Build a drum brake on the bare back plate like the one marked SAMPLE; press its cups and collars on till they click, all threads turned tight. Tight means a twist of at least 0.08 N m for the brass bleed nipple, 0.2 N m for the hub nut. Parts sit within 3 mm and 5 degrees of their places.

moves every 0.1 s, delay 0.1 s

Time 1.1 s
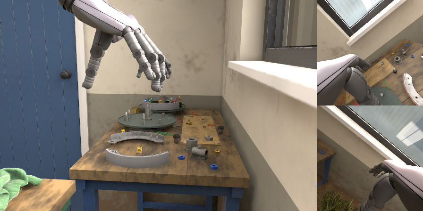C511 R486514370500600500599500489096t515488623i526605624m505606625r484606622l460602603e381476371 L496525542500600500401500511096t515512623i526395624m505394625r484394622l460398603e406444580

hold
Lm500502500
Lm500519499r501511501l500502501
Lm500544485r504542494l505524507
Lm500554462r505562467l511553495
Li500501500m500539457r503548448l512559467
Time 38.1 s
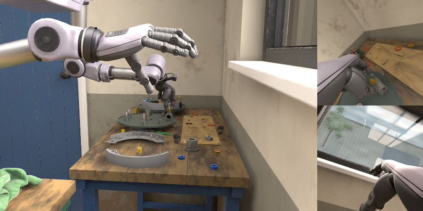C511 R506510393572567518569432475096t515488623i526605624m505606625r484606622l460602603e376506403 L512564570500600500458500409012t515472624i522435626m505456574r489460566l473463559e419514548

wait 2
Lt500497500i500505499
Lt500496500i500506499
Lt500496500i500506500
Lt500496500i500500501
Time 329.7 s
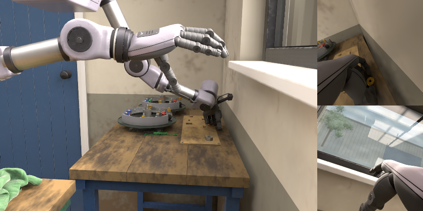C511 R520510393572567519569432476096t515488623i526605624m505606625r484606622l460602603e390506403 L570589568525597493494494400016t516475608i523433609m505456574r489460566l473462559e481513532

Li500504500
Lt500498500i500504500
Lt500498500i500504501
Lt500497500i500504500
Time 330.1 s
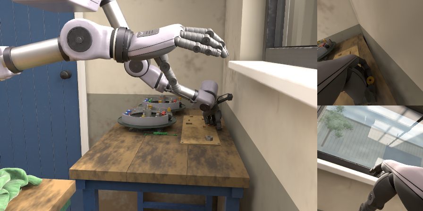C511 R520510393572567519569432476096t515488623i526605624m505606625r484606622l460602603e390506403 L570589568525597493494494400009t516471608i522438609m505456574r489460566l473462559e481513532

Lt500501500i500501500
Lt500498499i500502499m500500499r500500499l500500499
Lt501496498i500504498m500500497r500500497l500500497
Lt501494498i500505497
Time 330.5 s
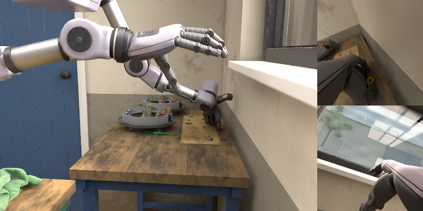C511 R520510393572567519569432476096t515488623i526605624m505606625r484606622l460602603e390506403 L570589568525597493494494400008t516471608i522440609m505456573r489460565l473462559e481513532

Lm500500497r500500497l500500498
L499492500t500494498i499505498m500500497r500500497l500500498
L497477501t500497499i500503499m500500497r500500497l500500498
L487465500500502500500m500500497r500500497l500500498
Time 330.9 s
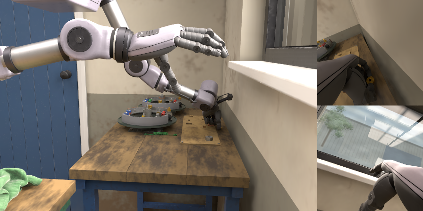C511 R520510393572567519569432476096t515488623i526605624m505606625r484606622l460602603e390506403 L570587568525596493494494400007t515470608i522440609m505456569r489460561l473462555e478514533

L471458496500506500500m500500497r500499498l500499498
L455461491500508501500t501496499i500504498
L444466488500508501500m500500498r500499499l500499499
L439475486500507500500t501495499i499505498m500499498r500499498l500499499
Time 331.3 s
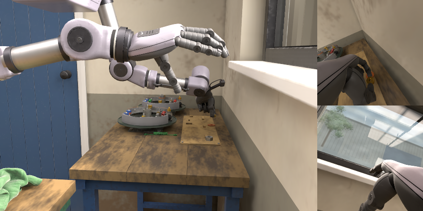C511 R520510393572567519569432476096t515488623i526605624m505606625r484606622l460602603e390506403 L557571566524597491486494401007t515470608i522440609m505456566r488459559l473461553e456518537

L436481486500507500500t502494498i500506497m500499498l500499498
L435485485500506501500i500507497r500499498
L436488485500506500500m500500499
L436491484500506500500t501494498
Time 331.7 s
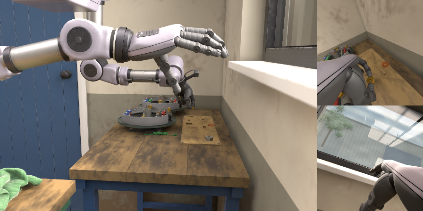C511 R520510393572567519569432476096t515488623i526605624m505606625r484606622l460602603e390506403 L530563559523597489477495403007t516470608i522441609m505455564r488458556l472460551e427516538

L435494485500506500500m500500499
L435496485499506501500
L435498485499507501500
L440504485500508500500
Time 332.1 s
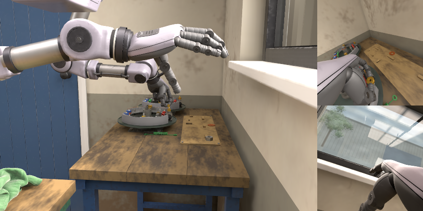C511 R520510393572567519569432476096t515488623i526605624m505606625r484606622l460602603e390506403 L507560554522597487470495405007t515470608i522441609m505455563r488457556l472460551e407508535

L451513488500508500500
L468515492499506500500
L484509497499504500500t501496499i499505498
Lt501498500i500503499m500500501r500500501
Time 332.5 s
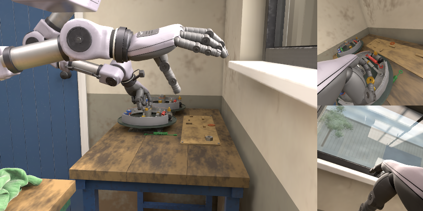C511 R520510393572567519569432476096t515488623i526605624m505606625r484606622l460602603e390506403 L485565549520597485460494409007t515470608i522441609m505455563r488457556l472460551e387494530

L501500500500500500500i500503498m500501502r500501502l500500501
Lm500501503l500501502
Lt501497499r500501502
L500501501
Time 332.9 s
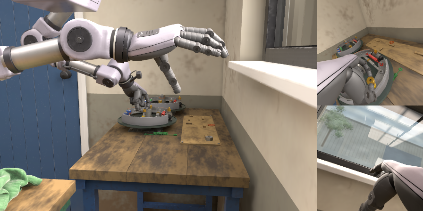C511 R520510393572567519569432476096t515488623i526605624m505606625r484606622l460602603e390506403 L485565549520597485459494409007t515471609i522441609m505456565r488458558l473461553e387494530

L501503501
L501505501
L501505501
L500505501
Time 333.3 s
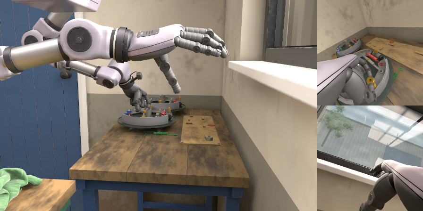C511 R520510393572567519569432476096t515488623i526605624m505606625r484606622l460602603e390506403 L486566549520597485459494409007t515471609i522441609m505456566r488459559l473461553e387494530

L500505500
L500505499
L500505499
L500504500
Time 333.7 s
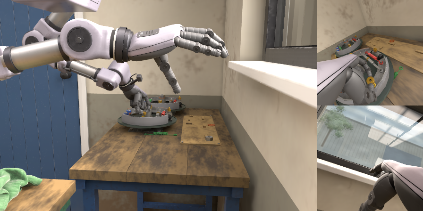C511 R520510393572567519569432476096t515488623i526605624m505606625r484606622l460602603e390506403 L486568549520597485459494409007t515470609i522441609m505456566r488459559l473461553e388495530

hold
hold
hold
Lt501498499i500502499
Lt500499500i500501500
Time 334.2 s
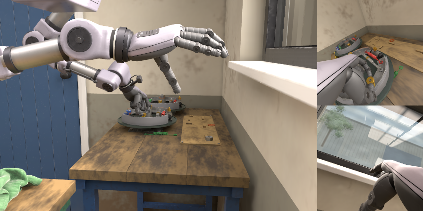C511 R520510393572567519569432476096t515488623i526605624m505606625r484606622l460602603e390506403 L486569549521597485459494409007t515471608i522440609m505456566r488459559l473461553e388495531

Lt500501500i500499500
Lt500501500
Lt500501500i500499500
Lt500502500i500498500
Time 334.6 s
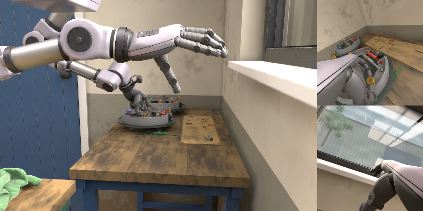C511 R520510393572567519569432476096t515488623i526605624m505606625r484606622l460602603e390506403 L486569549520597485459494409009t515472609i522439609m505456566r488459559l473461553e388495530

hold
Li500498500m500500501r500500501l500500501
L500498500503500503500t500499500i500498500m500500505r500501504l500501503
L501495499507500508500m500500506r500501505l500501504
L502493498509500513500m500500506r500501505l500501504
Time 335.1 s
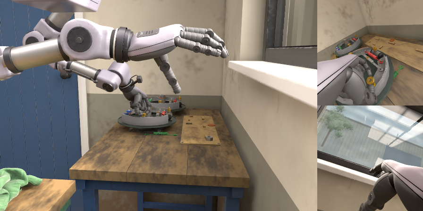C511 R520510393572567519569432476096t515488623i526605624m505606625r484606622l460602603e390506403 L485568549518598487459495409012t515473609i522436609m505456569r489459562l473462555e389497527

L502492498510500515500t500499500l500500503
L501494499508500512500m500500502l500500502
L500497499505500506500r500500501
hold
